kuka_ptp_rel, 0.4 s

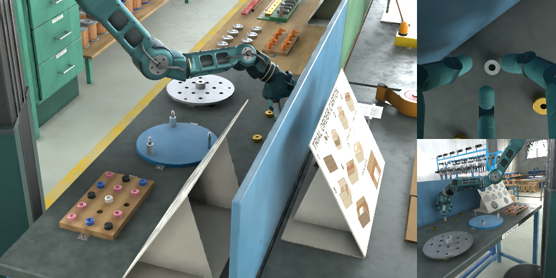R joints -20 29 61 -36 -39 -145, 648 125 63, 31 -14 -94, -95 -2 -31, 36, tips 0 -26 153, 23 13 152, -23 13 152. Torso joints 794. Base. Camera 270 -1448 940, 8 86 -50, 100 -8 1

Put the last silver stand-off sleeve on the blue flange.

PTP_REL {A1 0.07, A2 0.30, A3 -2.54, A4 -1.60, A5 1.82, A6 2.04}
GRIP(36.1)
